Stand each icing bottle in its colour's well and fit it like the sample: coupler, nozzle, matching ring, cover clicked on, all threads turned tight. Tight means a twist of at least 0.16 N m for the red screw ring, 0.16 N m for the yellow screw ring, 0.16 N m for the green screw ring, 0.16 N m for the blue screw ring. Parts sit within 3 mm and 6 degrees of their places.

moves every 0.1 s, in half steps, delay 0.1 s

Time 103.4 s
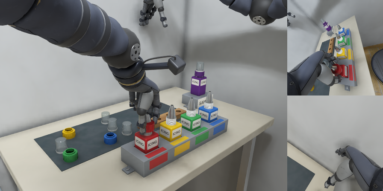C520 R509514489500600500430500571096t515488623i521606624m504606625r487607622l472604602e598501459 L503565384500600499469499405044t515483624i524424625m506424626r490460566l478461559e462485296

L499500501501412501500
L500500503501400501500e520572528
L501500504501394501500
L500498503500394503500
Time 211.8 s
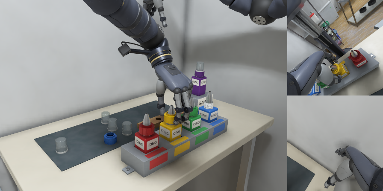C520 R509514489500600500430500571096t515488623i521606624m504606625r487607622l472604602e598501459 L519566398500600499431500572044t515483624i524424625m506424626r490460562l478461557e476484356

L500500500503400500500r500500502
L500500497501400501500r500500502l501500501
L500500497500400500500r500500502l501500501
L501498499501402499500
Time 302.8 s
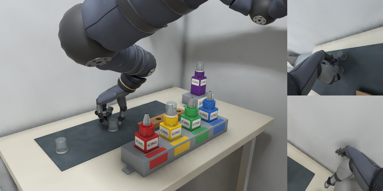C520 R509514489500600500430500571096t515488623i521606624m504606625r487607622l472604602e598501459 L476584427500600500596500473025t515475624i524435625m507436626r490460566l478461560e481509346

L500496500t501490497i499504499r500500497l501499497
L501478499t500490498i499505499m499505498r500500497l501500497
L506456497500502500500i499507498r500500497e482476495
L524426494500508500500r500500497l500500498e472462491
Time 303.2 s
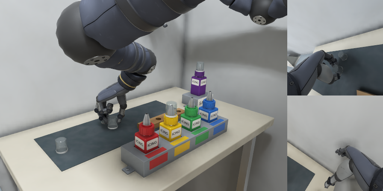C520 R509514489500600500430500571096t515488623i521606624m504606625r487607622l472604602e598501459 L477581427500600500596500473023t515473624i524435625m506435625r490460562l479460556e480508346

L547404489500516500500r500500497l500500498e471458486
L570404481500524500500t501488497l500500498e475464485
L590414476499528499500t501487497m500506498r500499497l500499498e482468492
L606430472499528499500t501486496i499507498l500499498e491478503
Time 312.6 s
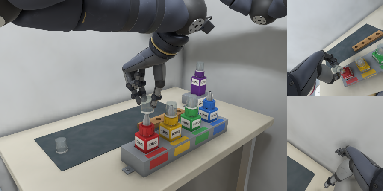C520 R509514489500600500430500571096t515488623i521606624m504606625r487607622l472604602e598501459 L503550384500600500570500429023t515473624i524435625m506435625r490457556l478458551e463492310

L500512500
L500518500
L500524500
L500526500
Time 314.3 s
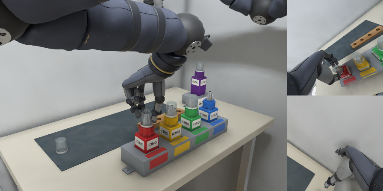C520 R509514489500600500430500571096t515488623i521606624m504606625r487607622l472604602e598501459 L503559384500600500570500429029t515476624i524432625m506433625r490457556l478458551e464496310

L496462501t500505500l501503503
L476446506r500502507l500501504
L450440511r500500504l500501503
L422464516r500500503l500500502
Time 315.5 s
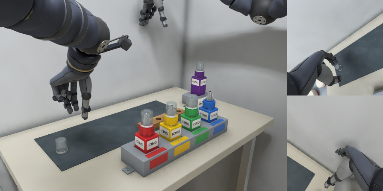C520 R509513489500600500430500571096t515488623i521606624m504606625r487607622l472604602e598501459 L458562393500600499570499429042t514482624i524425625m506425625r490459566l479461559e462486300

L439570511
L462558509
L483542505
L493526501
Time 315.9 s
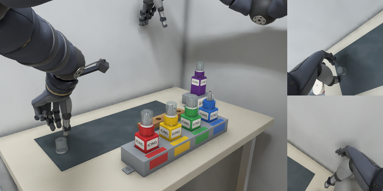C520 R509514489500600500430500571096t515488623i521606624m504606625r487607622l472604602e598501459 L446576395500600499570499429042t514482624i524425625m506425625r490460566l479461560e463492304

L499512501
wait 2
L501500499
hold
L500502500t501496500i500503500m500504500
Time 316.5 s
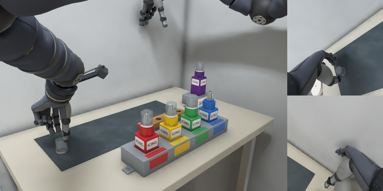C520 R509514489500600500430500571096t515488623i521606624m504606625r487607622l472604602e598501459 L445578396500600500570500429042t514482624i524425625m506425625r490460566l479461560e463494306

L500514500t501495500i500504500m500505500
L501526499i500504500m500505500
L501528499t500496500i500504500m500505500
L500524500t500496500i500504500m500505500
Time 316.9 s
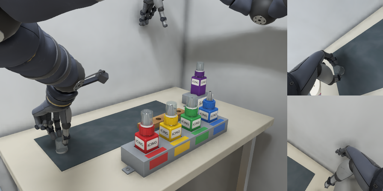C520 R509514489500600500430500571096t515488623i521606624m504606625r487607622l472604602e598501459 L445582395500600500570500429033t515477624i524429625m506430625r490460566l479461560e464495306

L500514500i500504500m500505500
Lt500496500i500504500m500505500
Lt500501500i500504500m500501500
Li500504500
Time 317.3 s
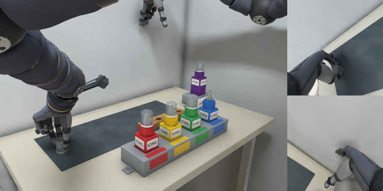C520 R509513489500600500430500571096t515488623i521606624m504606625r487607622l472604602e598501459 L445584396500600500570500429026t515475625i524434625m506435626r490460566l479461560e464497307

Lt500498499i499500500m500502499
Lt500491498i499501499m500505498r500500499l500500499
Lt501487497i499502499m500506498r500500497l501500497
L500498500i500503499
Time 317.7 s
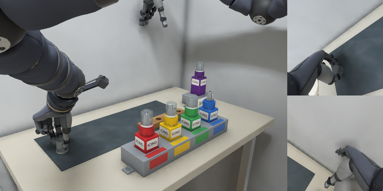C520 R509514489500600500430500571096t515488623i521606624m504606625r487607622l472604602e598501459 L445584395500600500570500429025t515474624i524434625m506435625r490460565l478461559e464497307

L503482500i500504499m500506498r500500497e494484500
L508460503r500500497l501500498
L528434509l501500498
L555418517m499507498r500500497l500500498
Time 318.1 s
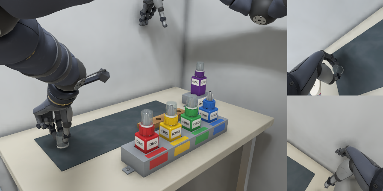C520 R509514489500600500430500571096t515488623i521606624m504606625r487607622l472604602e598501459 L447579396500600500570500429023t515473624i524434625m507435625r490460562l479461556e463494306

L577420524t501489498i499505499r500500497l500500498
L593432526t501487497m500508497l500500498e495482521
L601444529t501486497i499506499m500508497r500499497l500499498e497490535
L602452530l500499498e500496547
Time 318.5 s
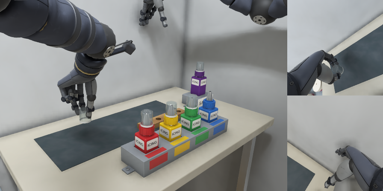C520 R509513489500600500430500571096t515488623i521606624m504606625r487607622l472604602e598501459 L464562401500600500570500429023t515473624i524435625m506436626r490460559l479461553e462490307

L607458532e504500560
L609462532r499499499l500499499
L612468532
L612472532
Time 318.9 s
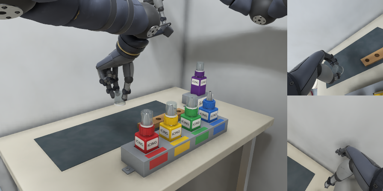C520 R509513489500600500430500571096t515488623i521606624m504606625r487607622l472604602e598501459 L488553408500600500570500429023t515473624i524435625m506436626r490459557l478459552e463490319

L612476532r500498499l500499499e530514590
L612480532e537510595
L614482533e546514596
L614486533e556516595
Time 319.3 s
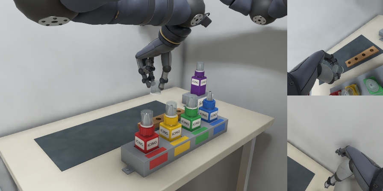C520 R509514489500600500430500571096t515488623i521606624m504606625r487607622l472604602e598501459 L512548415500600500570500429023t515473624i524435625m506436626r490457556l478458551e469493339

L614490533e565516593
L612494532e574516587
L607500529e577518576
L595504526e573516563
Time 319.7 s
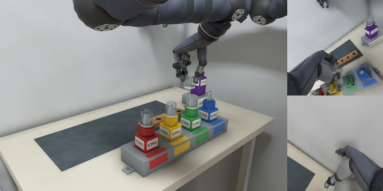C520 R509513489500600500430500571096t515488623i521606624m504606625r487607622l472604602e598501459 L537546422500600500570500429023t515473624i524435625m506436626r490457556l478458551e484497359

L570512519
L545514513e540526520
L522512506e524530502
L507510502e511524495
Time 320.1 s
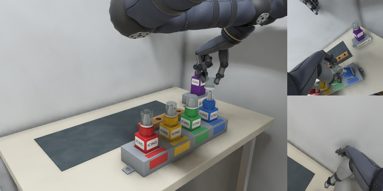C520 R509514489500600500430500571096t515488623i521606624m504606625r487607622l472604602e598501459 L551549426500600499570500429023t515473624i524435625m506436626r490457556l478458551e497501369

hold
hold
hold
L500502500
L499504501
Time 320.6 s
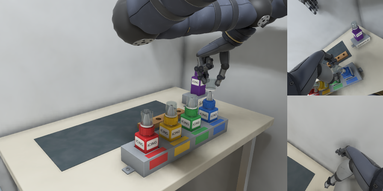C520 R509514489500600500430500571096t515488623i521606624m504606625r487607622l472604602e598501459 L551550426500600500570500429023t515473624i524435625m506436626r490457556l478458551e498504368

L497512500
L499518499
L501524499
L500526500e506524489
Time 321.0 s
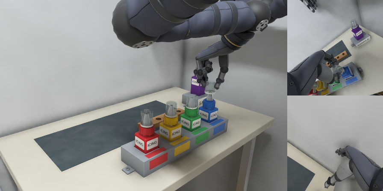C520 R509514489500600500430500571096t515488623i521606624m504606625r487607622l472604602e598501459 L551553426500600500570500429023t515473624i524435625m506436626r490457556l478458551e498505368

L500524500e506530486
L500520500e507528488
L501516499e506522489
L500510500e505518490
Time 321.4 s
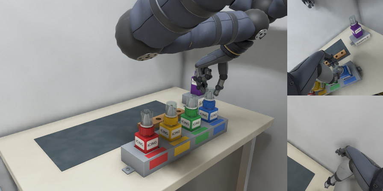C520 R509514489500600500430500571096t515488623i521606624m504606625r487607622l472604602e598501459 L551558426500600499570500429023t515473624i524435625m506436626r490457556l478458551e500511365

L500506500
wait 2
L500502500t500490498i499504499m500506498
L500500500t500497499i500501499m500502499
Lt500501500i500499500m500499500
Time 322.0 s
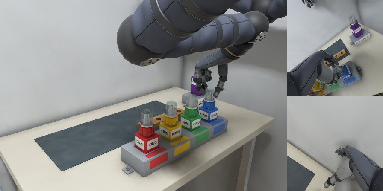C520 R509513489500600500430500571096t515488623i521606624m504606625r487607622l472604602e598501459 L551559426500600500570500429023t515473624i524435625m506436625r490457556l478458551e500513364

Lt500502500i500498500m500498500
Lt500503500i500496500m500497500
L500498500t500504500i500495500m500496500
L500486500t500506500i500494500m500492500r500502504l500502504
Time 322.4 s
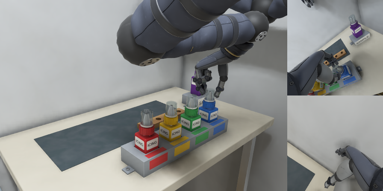C520 R509514489500600500430500571096t515488623i521606624m504606625r487607622l472604602e598501459 L551559426500600500570500429029t515476624i524432625m506433625r490457556l478458551e500513364

L500472500t500504500r500501504l500501503
L500464497t500502500i500497500m500496500r500502507l501502506
L500466497
L499478499r500500504l500500503
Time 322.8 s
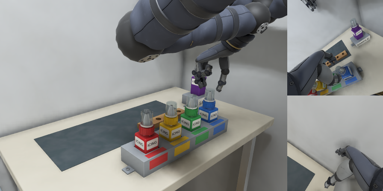C520 R509514489500600500430500571096t515488623i521606624m504606625r487607622l472604602e598501459 L551553426500600500570500429039t515480624i524427625m506426626r490459561l478460555e500511365

L499490499r500500502l500500502
L499496499r500500502l500500502
hold
Lr500500502
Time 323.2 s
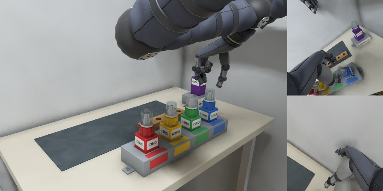C520 R509514489500600500430500571096t515488623i521606624m504606625r487607622l472604602e598501459 L551550426500600500570500429040t515481624i524426625m506426626r490459565l478460559e500510365

Ll501501501
Li500499500
Lt515494501i500488501m500495501r500501501
Lt541473493i502468497m500474503r499500517l500501506
Lt552452477i502446484m500451497r496474548l496492529
Lt537437460i502448477m498436482r491422547l488458544
